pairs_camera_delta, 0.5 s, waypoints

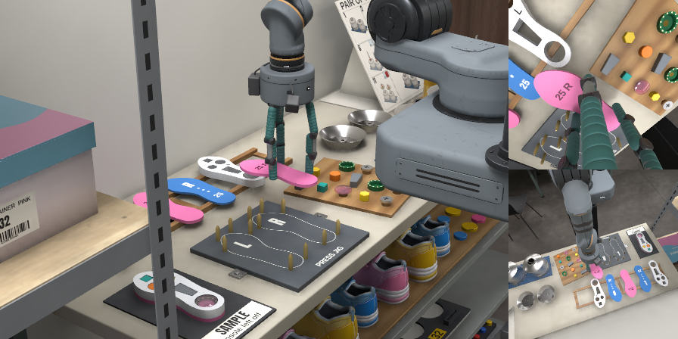R 64 -7 1630, 2 91 41, 69 -31 66, 68. Camera 740, -2 -91 -41

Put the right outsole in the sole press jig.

position x=+21 y=+42 z=-86 rotation rx=-0.6 ry=-0.4 rz=-0.4 grip=-4
